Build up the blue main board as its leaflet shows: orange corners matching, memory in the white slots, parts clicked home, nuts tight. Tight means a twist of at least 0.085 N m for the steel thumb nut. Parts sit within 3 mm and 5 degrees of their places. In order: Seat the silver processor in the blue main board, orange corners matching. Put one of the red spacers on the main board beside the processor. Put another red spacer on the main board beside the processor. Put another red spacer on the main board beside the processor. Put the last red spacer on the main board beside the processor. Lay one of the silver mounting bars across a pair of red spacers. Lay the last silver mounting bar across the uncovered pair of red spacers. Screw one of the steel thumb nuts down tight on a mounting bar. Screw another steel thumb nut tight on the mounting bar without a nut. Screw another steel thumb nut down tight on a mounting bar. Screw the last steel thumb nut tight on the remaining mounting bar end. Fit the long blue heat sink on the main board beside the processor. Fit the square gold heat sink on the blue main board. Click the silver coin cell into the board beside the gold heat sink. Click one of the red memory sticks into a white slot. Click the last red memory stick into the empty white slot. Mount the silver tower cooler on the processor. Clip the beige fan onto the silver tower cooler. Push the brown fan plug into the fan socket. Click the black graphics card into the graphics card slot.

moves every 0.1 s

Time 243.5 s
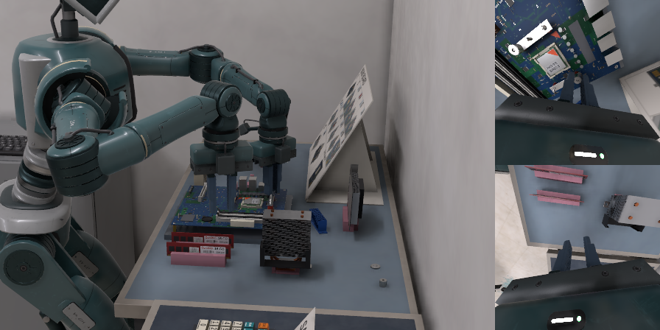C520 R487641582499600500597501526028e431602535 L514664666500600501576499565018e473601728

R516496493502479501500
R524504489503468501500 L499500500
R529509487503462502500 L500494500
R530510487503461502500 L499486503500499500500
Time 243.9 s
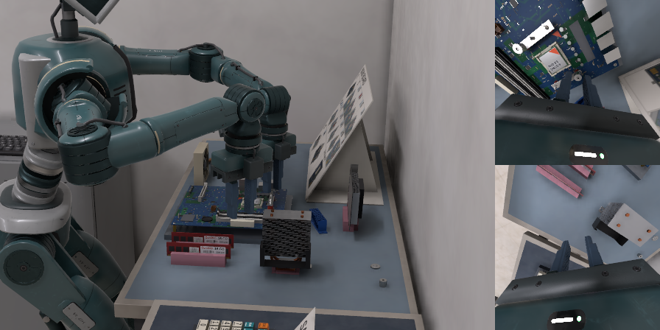C520 R498643578495600504574501567029e436598536 L514662666500600501576499565021e473600728

R530511488503460503500 L496483515500496500500
R529511489502461503500 L493485530500493500500e496488533
R530511491502461503500 L489488543500490500500e492490546
R530510492501460503500 L487490551500488500500e488491551
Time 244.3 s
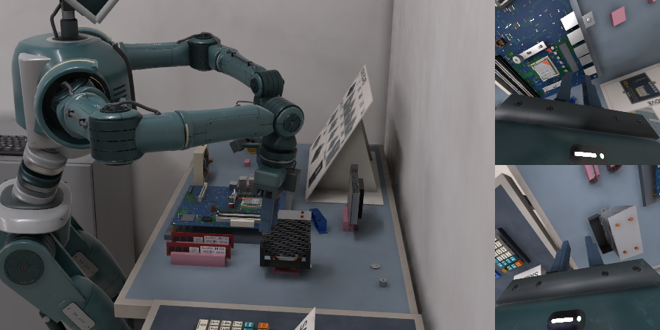C520 R511648573488599503525500597029e447591540 L510656680501600501568499574021e471595740

R530510492501460503500 L486492554500488501500e484492551
R530510493500461504500 L486492554500488501500e480494550
R530510494499461504500 L486492553500487501500e477494547
R531511495499460503500 L486492555500487501500
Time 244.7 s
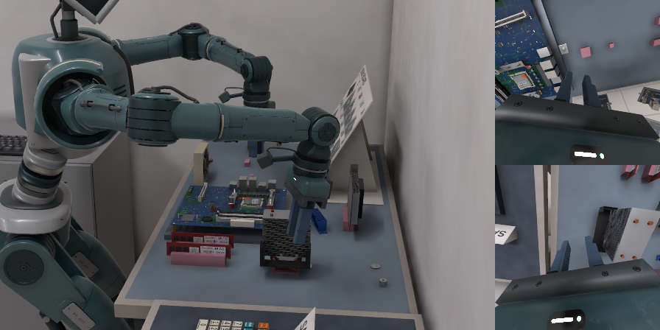C520 R523652570482598495468499595029e461586548 L504652703500600501553499585021e463592762

R532511497499460503500 L486492555500487500500
R533510498498460503500 L486491554501488500500
R533510499497460502500 L487492552501488501500
R533510500496460502500 L488494547500489501500e470496529
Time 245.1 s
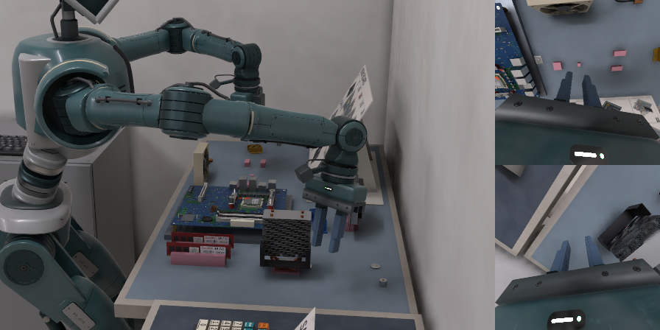C520 R537657570484597482421498561029e474587559 L498649725500600501537499593021e449591779

R534510501496460501500 L491499534500492500500
R534510503496461501500 L495503520501496500500
R535511504496461500500 L498504509501498501500
R535511506496461500500
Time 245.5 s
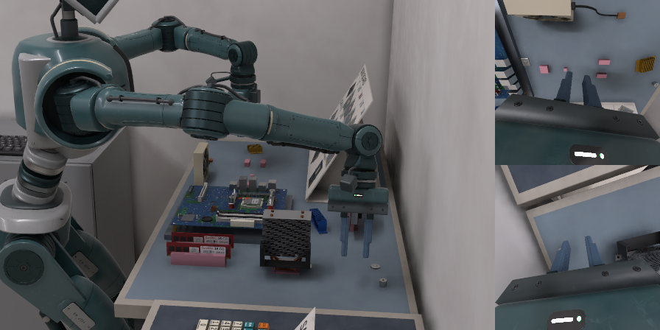C520 R552662571497596471400499508029e482590570 L496649733500600501531499595021e442591785

R535510507496461499500 L499500500500500500500
R533510507496464499500
R524510506497473499500
R516510504498483499500
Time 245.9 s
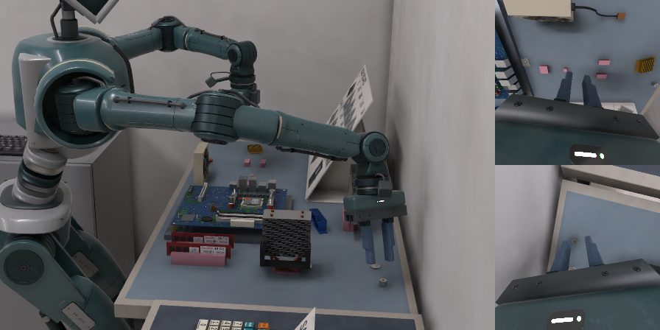C520 R564666574511594469407499463029e486594577 L496649733500600501531499595021e442591785

R508506501500492499500
hold
R500500500
hold
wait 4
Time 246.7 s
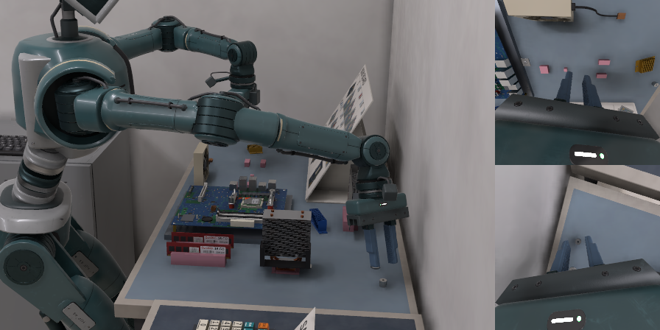C520 R565667574513594469409499459029e487595577 L496649733500600501531499595021e442591785

R501507499
R501514499499500500500
R501519500
R501519500
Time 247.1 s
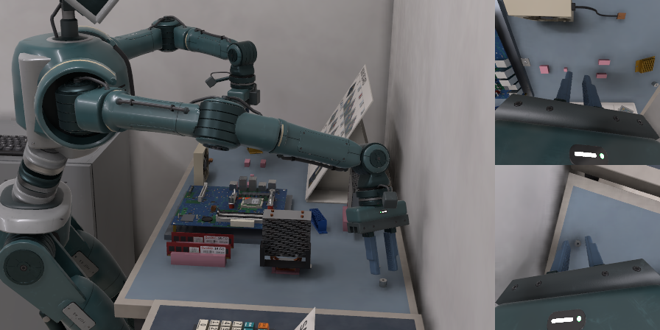C520 R565672574513594469409499459029e488598579 L496649733500600501531499595021e442591785

R500515500
R500511500
R500505500
R500502501
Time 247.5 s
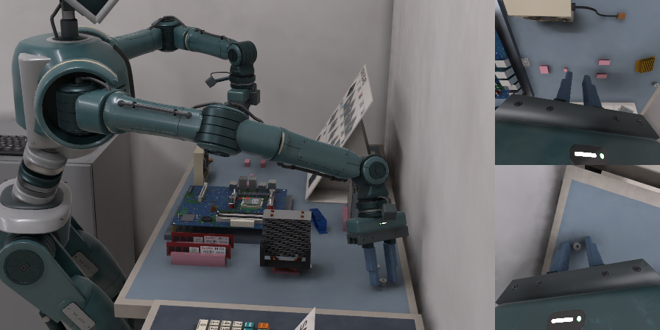C520 R565677574513594469409499459029e488601580 L496649733500600501531499595021e442591785

hold
hold
R500500500500500500471
hold
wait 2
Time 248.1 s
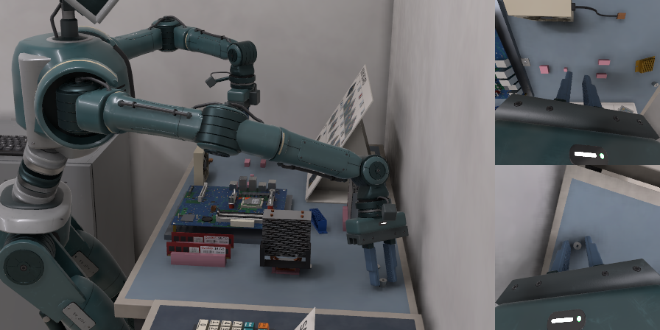C520 R565677574513594469409499459024e488601580 L496649733500600501531499595021e442591785

hold
hold
hold
hold
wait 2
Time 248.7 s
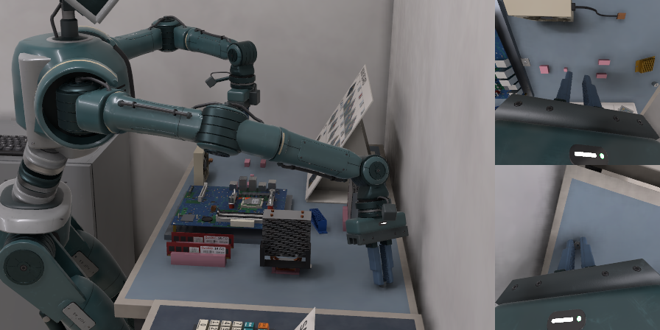C520 R565677574513594469409499459012e488601580 L496649733500600501531499595021e442591785

R499492502501499500500
R496485507503495501500
R487483520507486503500e491481481 L500500500
R478486534510477506500
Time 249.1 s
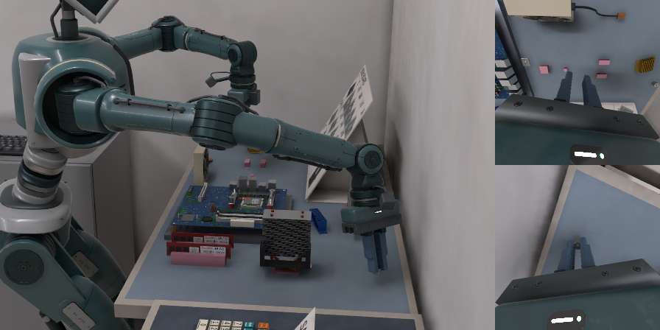C520 R562672580514596477415500447012e486596575 L496649733500600501531499595021e442591785

R471488543511472509500
R468489547511469511500
R467489548509468510500
R467489546506467509500
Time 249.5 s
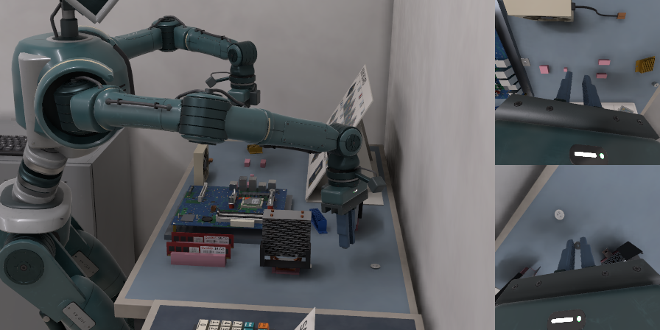C520 R548667599507600495447499415012e481592568 L496649733500600501531499595021e442591785

R468490545504468507500
R468491546502467505500
R469492545500467501500e501490504
R470492545500468498500
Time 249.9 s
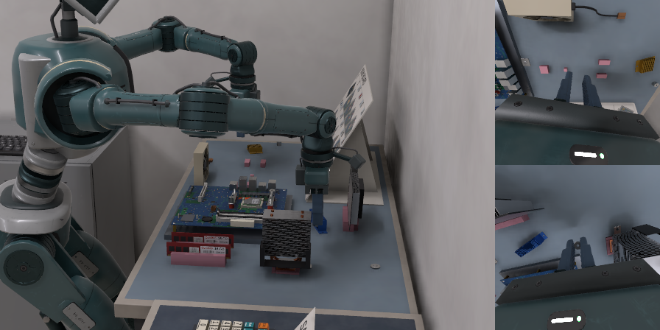C520 R535663618503600499493500400012e481589568 L496650733500600501531499595021e442591785

R470493545501468496500
R471494545501468493500
R472494546503467490500
R472494547505468488500
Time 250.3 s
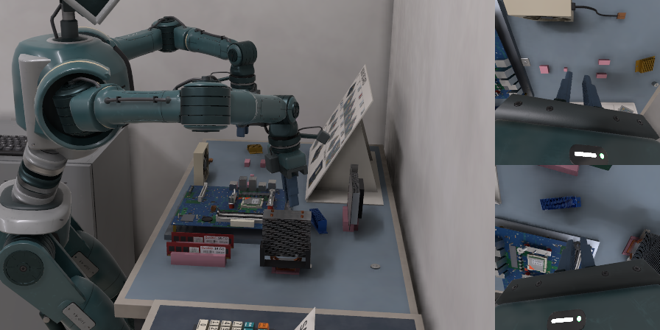C520 R522660638514599506540500408012e481586569 L496649733500600501531499595021e442592785

R473496545507469487500e500497500
R476498541508472488500
R484503528507481492500
R491508515504491496500
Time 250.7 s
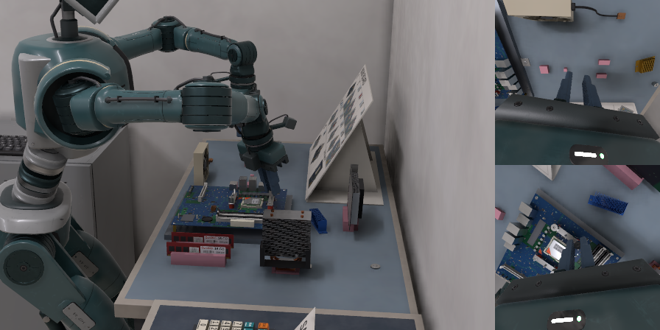C520 R514660652524594523569500427012e482587570 L496649733500600501531499595021e442591785

R497506505502497499500
hold
R500500499500500500500
hold
hold
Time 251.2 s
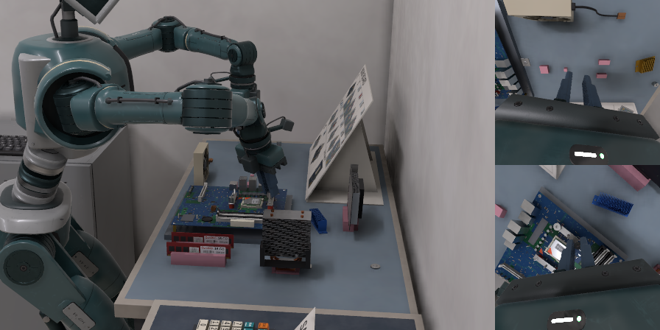C520 R513661653524594524570501428012e482588570 L496649733500600501531499595021e442591785

hold
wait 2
R501503500
R501505500
R500506500
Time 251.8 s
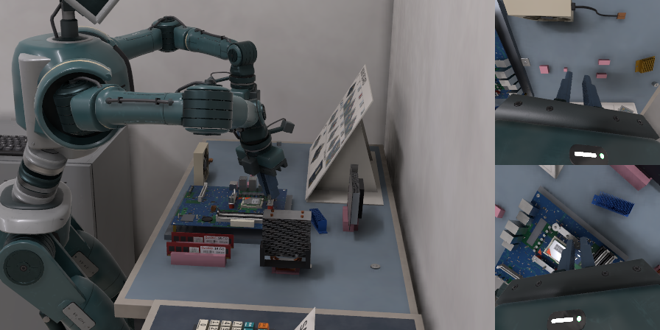C520 R513663653524594524570501428012e482588570 L496649733500600501531499595021e442591785

R500505500
R500503500
hold
hold
R500502500
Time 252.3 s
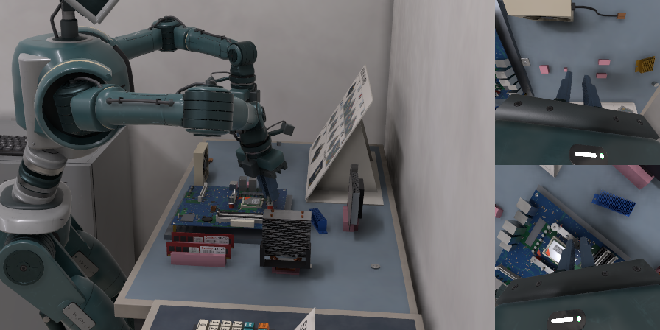C520 R513664653524594524570501428012e482589570 L496649733500600501531499595021e442591785

R500504500
hold
hold
R500500500
hold
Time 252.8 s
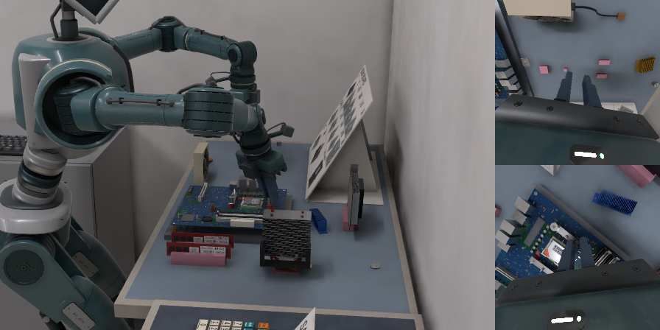C520 R513665653524594524570500428012e483589571 L496649733500600501531499595021e442591785

R500500500500500500512
hold
hold
hold
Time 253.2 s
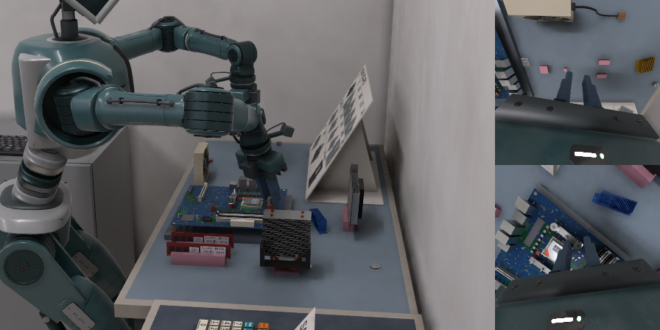C520 R513665653524594524570500428024e483589571 L496649733500600501531499595021e442591785

R500500500499500501500
R500501499496498504500
R499501499492495507500
R498502499488492511500
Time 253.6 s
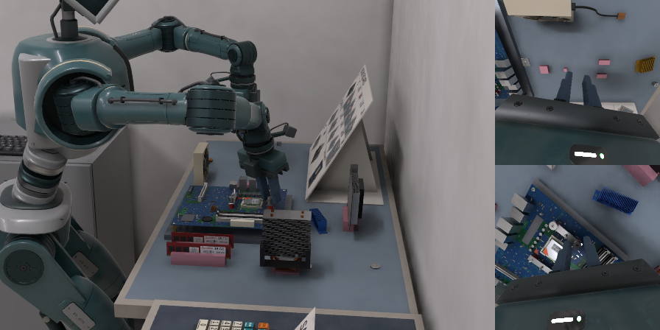C520 R513665653518597519572500431024e484588573 L496649733500600501531499595021e442591785

R498501499485491514500
R499500499487492512500
R499500500490494508500
R499500499495497504500
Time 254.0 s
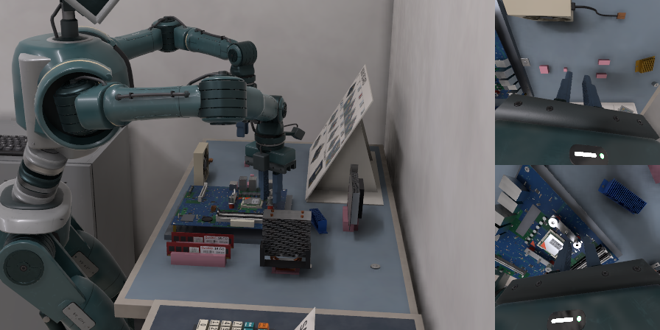C520 R512665652500600501580501439024e489587584 L496649733500600501531499595021e442591785

hold
hold
hold
R500500500499500500484
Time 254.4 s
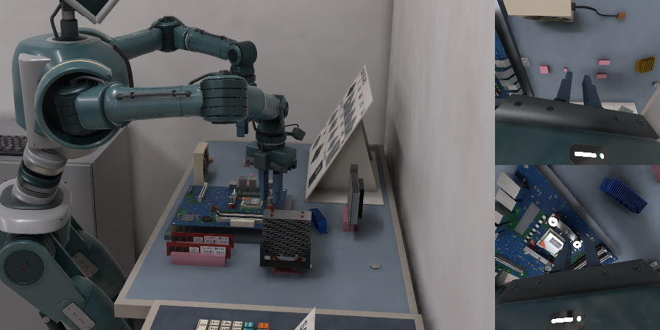C520 R512665652499600500580501440024e489587584 L496649733500600501531499595021e442591785

hold
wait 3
R500500500500500500495
hold
R500502500
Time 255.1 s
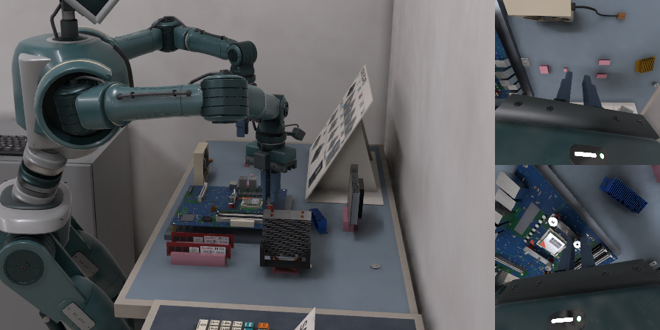C520 R512665652499600499580500440013e489587585 L496649733500600501531499595021e442591785

R500503500500504500500
R500503500500523500500
R500503500500543500500e500497501
R500503500500554500500
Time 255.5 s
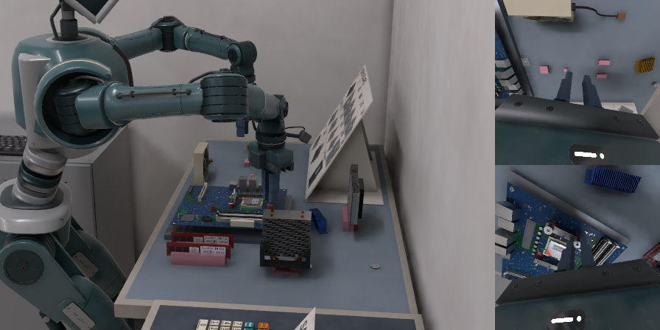C520 R512665652499600499549500413012e489586585 L496649733500600501531499595021e442591785

R500503500500556500500
R500503500501556500500e500497502
R500503500501556500500
R500503500500557500500
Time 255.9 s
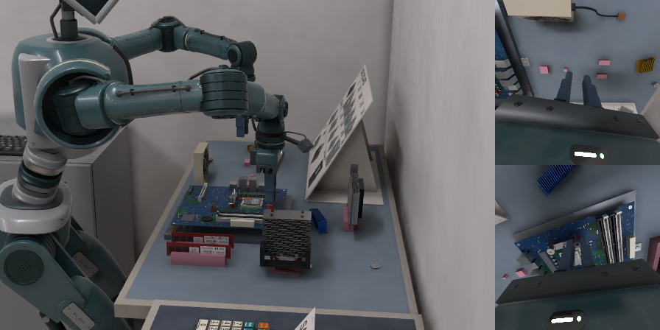C520 R512665652499600500469500405012e489585586 L496649733500600501531499595021e442591785

R500503500500557500500e500496502
R500502499500555500500
R500502499500556500500
R500502499500556500500e500495503
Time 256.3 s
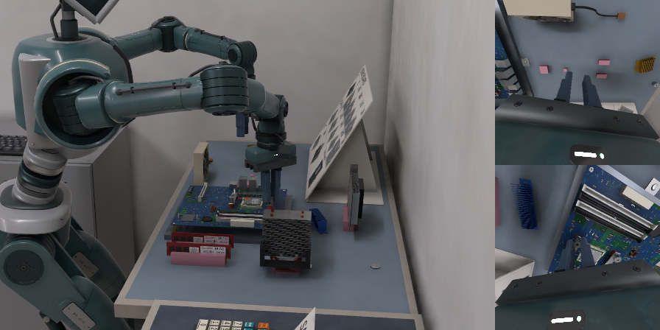C520 R512665652499600500410499457012e489583586 L496649733500600501531499595021e442591785

R500502499500556500500
R500502499500556500500
R500502499500557500504e500496503
R500502499500557500500
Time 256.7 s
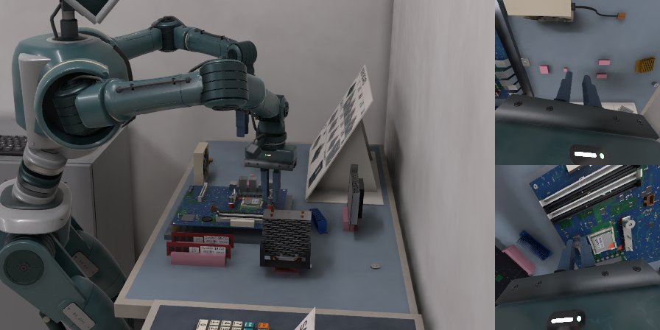C520 R512665652499600500407499537012e489581587 L496649733500600501531499595021e442591785

R500502499500556500500
R500502499500556500500e499492503
R500502499500556500500
R499502499500557500500
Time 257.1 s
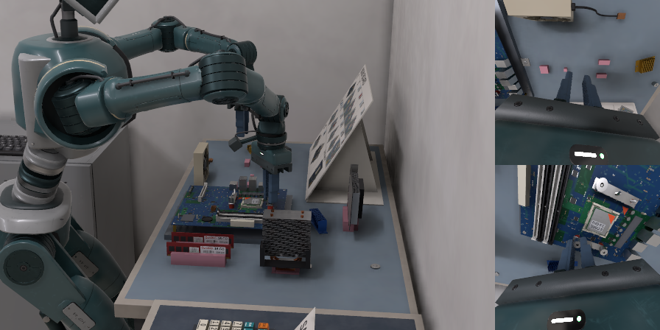C520 R513665652499600500464500593012e489578589 L496649733500600501531499595021e442591785

R499502499500555500500
R499502500500556501500e500494506
R499502500500556501500e500497503
R499502500500556500500e501503500
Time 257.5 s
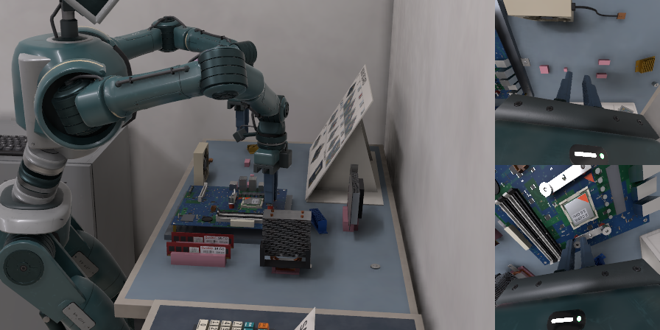C520 R513665652499600500543500590012e488576590 L496649733500600501531499595021e442591785

R499502500500555500500
R499502500500556501500
R499502500500556501500
R499502500500556500500
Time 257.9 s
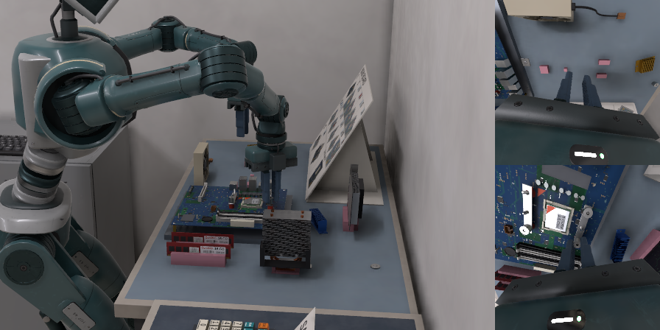C520 R512666652499600500595501531012e488575590 L496649733500600501531499595021e442591785

R500502500500552500500e499492506
R500502500500534500500
hold
hold
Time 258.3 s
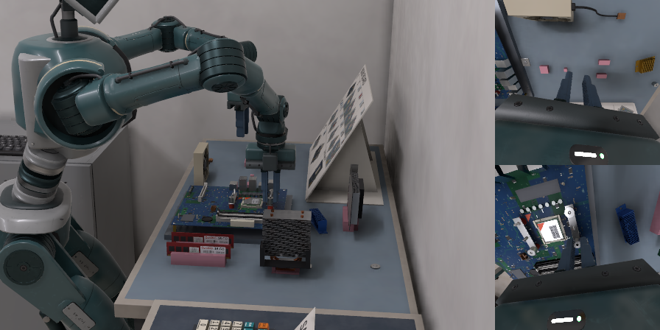C520 R512666652499600499600501491012e488573592 L496649733500600501531499595021e442591785

hold
R500502500500500500510
hold
hold
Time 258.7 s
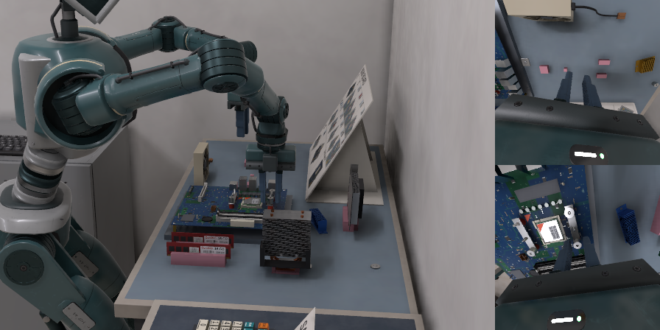C520 R512666652499600499600501491022e488573592 L496649733500600501531499595021e442591785

hold
R500500500500488500500
R500500500500466500500
R500500500500450500500
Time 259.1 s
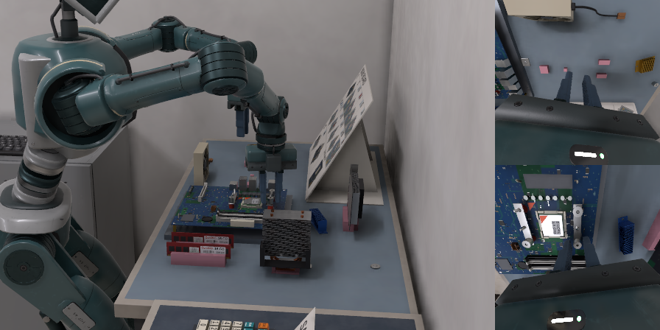C520 R512666652499600500597501524022e488574591 L496649733500600501531499595021e442591785

R500500500500444500500
R500500500500444500500
R500500500500444500500e501506498
R500500500500444500500
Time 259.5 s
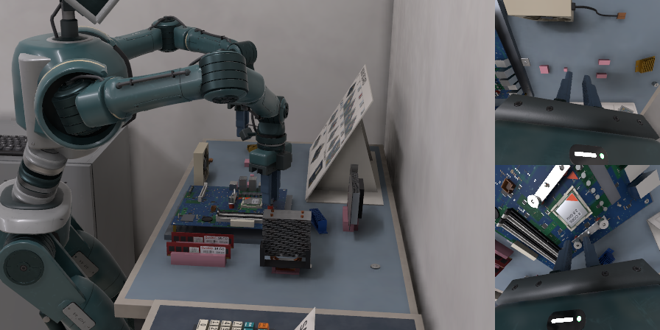C520 R512666652499600500548501588022e489578589 L496649733500600501531499595021e442591785

R500500500500444500500
R500500500500444500500
R500500500500444500500
R500500500500443500500e501504500
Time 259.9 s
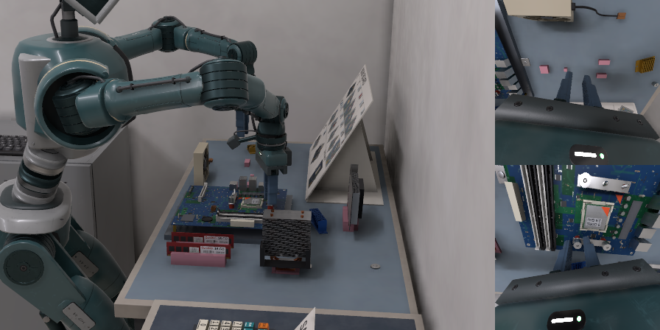C520 R512666652499600500468500595022e489581587 L496649733500600501531499595021e442591785

R500500500500444500500
R500500500500444500500
R500501500500444500500
R500500500500443500500e500503499
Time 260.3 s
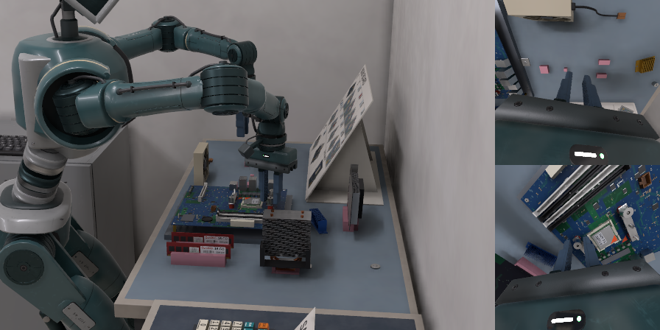C520 R512666652499600500408499540022e489583586 L496649733500600501531499595021e442591785

R500500500500444500500
R500500500500443500500
R500500500500444500500
R500500500500443500500e500503498
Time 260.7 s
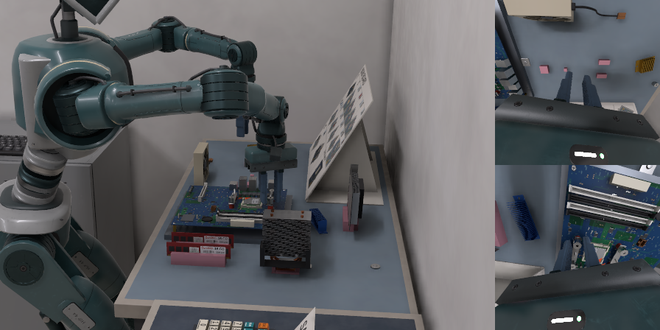C520 R512666652499600500409499459022e489585586 L496649733500600501531499595021e442591785

R500500500500444500500
R500500500500443500500
R500501500500443500500
R500500500500444500500e500500500
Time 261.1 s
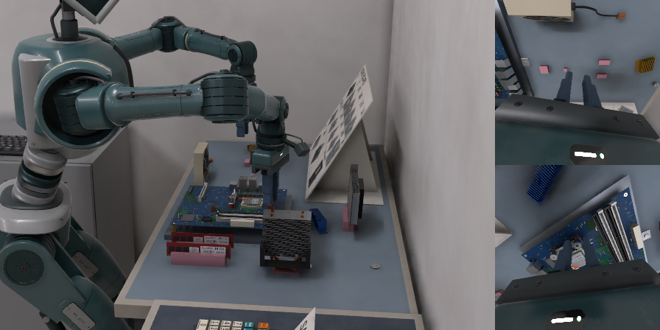C520 R512666652499600500469500405022e489587585 L496649733500600501531499595021e442591785

R500500500500443500500
R500500500500443500500
R500500500500444500500
R500500500500445500500
